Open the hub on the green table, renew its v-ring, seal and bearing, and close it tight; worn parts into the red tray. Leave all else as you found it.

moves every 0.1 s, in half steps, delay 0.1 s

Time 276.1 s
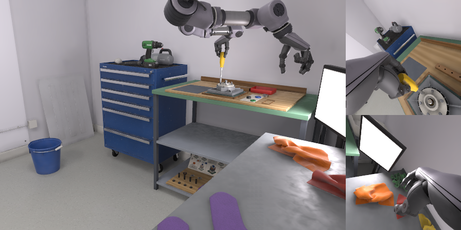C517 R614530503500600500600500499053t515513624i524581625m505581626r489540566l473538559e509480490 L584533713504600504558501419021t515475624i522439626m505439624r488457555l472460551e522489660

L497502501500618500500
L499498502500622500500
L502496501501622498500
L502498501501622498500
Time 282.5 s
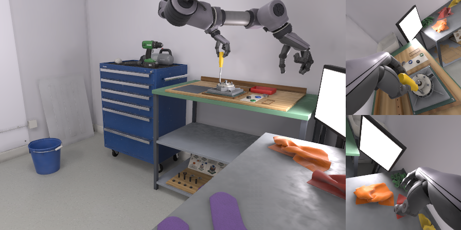C517 R614530503500600500600500499053t515513624i524581625m505581626r489540566l473538559e509480490 L584533713498600496418500558021t515475624i522439625m505439624r488457555l472460551e491463706

L501496498498616499500
L501498498499620502500
L501498498498622504500
L502494496498592504500
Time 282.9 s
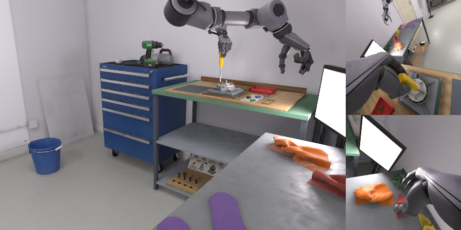C517 R614530503500600500600500499053t515513624i524581625m505581626r489540566l473538559e509480490 L584533713496600499489501599021t515475624i522439625m505439624r488457555l472460551e515470701

L502494496498544504500
hold
hold
hold
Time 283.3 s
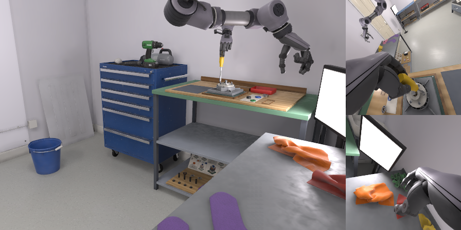C517 R614530503500600500600500499053t515513624i524581625m505581626r489540566l473538559e509480490 L584532713495600499520502598021t515475624i522439625m505439624r488457555l472460551e529471694

hold
L500502500
L502504501501502498500
L500508500
L498508499501492498500
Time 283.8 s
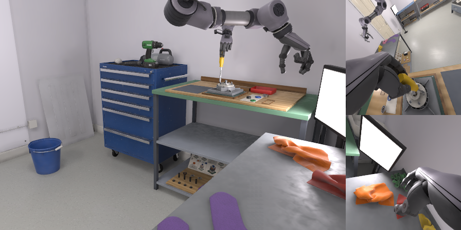C517 R614530503500600500600500499053t515513624i524581625m505581626r489540566l473538559e509479490 L584533713495600499520502598021t515475624i522439625m505439624r488457555l472460551e529471694

L498506499502450501500
L497506501502404501500
L495506502500382500500
L496506500499378497500
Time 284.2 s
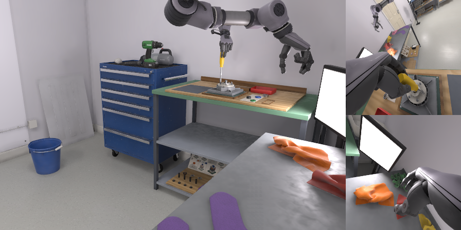C517 R614530503500600500600500499053t515513624i524581625m505581626r489540566l473538559e509479490 L584533713495600499486500599021t515475624i522439625m505439624r488457555l472460551e519471699

L496506498499382497500
L496506498498384499500
L496506498499390497500
L497506497501398498500
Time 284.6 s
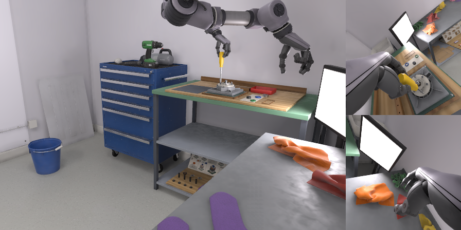C517 R614530503500600500600500499053t515513624i524581625m505581626r489540566l473538559e509479490 L584533713497600496416500554021t515475624i522439625m505439624r488457555l472460551e492464706

L498506495501400498500
L500506496501400498500
L499506497501396498500
L498506499503390499500
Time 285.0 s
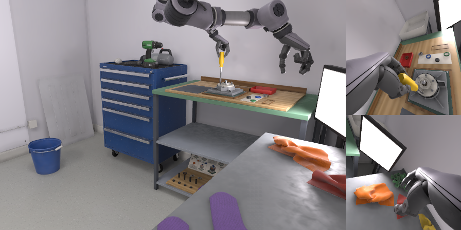C517 R614530503500600500600500499053t515513624i524581625m505581626r489540566l473538559e509479490 L585533713501600495401500483021t515475624i522439625m505439624r488457555l472460551e481471695

L498506499503380499500
L499506497502378501500
L499506497502376501500
L499506497502374501500
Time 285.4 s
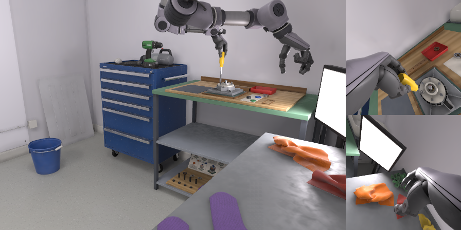C517 R614530503500600500600500499053t515513624i524581625m505581626r489540566l473538559e509480490 L584533713505600498446501416021t515475624i522439625m505439624r488457555l472460551e489485673

L499506497501376503500
L499506497501378503500
L499506497501384503500
L497504497501420503500
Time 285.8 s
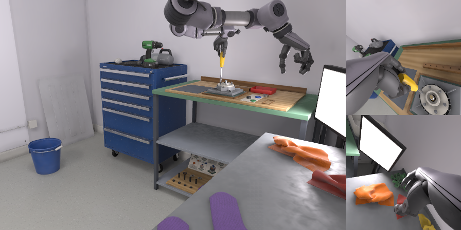C517 R614530503500600500600500499053t515513624i524581625m505581626r489540566l473538559e509480490 L584533714505600502532501405021t515475624i522439625m505439624r488457555l472460551e513490660

hold
hold
hold
L500500500
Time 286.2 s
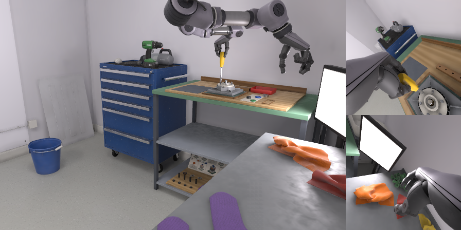C517 R614530503500600500600500499053t515513624i524581625m505581626r489540566l473538559e509480490 L584533713503600504563501422021t515475624i522439625m505439624r488457555l472460551e523489661

L500494500499508502500
L500494500500548500500
L501498503500594500500
L497502501500616500500
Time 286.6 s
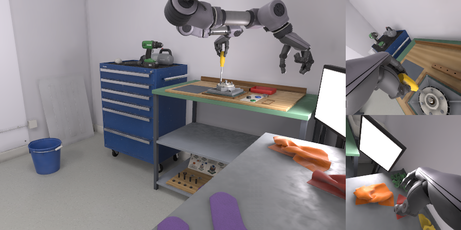C517 R614530503500600500600500499053t515513624i524581625m505581626r489540566l473538559e509479490 L584532713503600503543501410021t515475624i522439625m505439624r488457555l472460551e519489660

L499498502501624498500
L502496501501622498500
L500498500501622498500
L501498498499622497500
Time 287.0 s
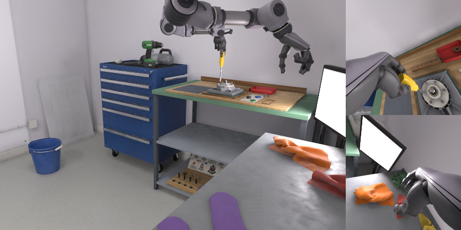C517 R614530503500600500600500499053t515513624i524581625m505581626r489540566l473538559e509479490 L584533713503600500457501410021t515475624i522439625m505439624r488457555l472460551e495488667

L501496498498624499500
L500496500496614498500
L502496501497608497500
L500496500497600497500
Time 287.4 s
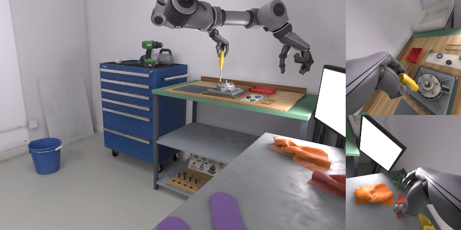C517 R614530503500600500600500499053t515513624i524581625m505581626r489540566l473538559e509479490 L584533713501600497404500473021t515475624i522439625m505439624r488457555l472460551e481475690

L502496501498600499500
L501498503497598501500
L502496501497602501500
L501496498496606498500
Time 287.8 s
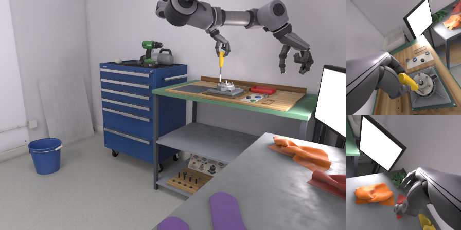C517 R614530503500600500600500499053t515513624i524581625m505581626r489540566l473538559e509479490 L584533713498600497410500545021t515475624i522439625m505439624r488457555l472460551e487463705

L502496496496612498500t504462484m500519490
L503496499497620501500
L503496499499624502500
L502496496499622502500
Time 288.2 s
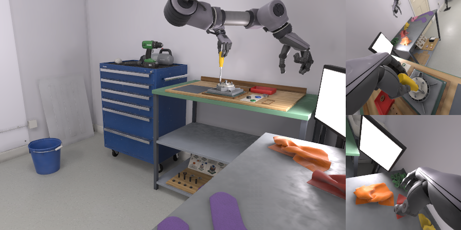C517 R614530503500600500600500499053t515513624i524581625m505581626r489540566l473538559e509480490 L584533713497600499472501596021t514475624i522439625m505438625r488457555l472460551e509468703

L502496496498584504500
hold
L499498502500508504500
hold
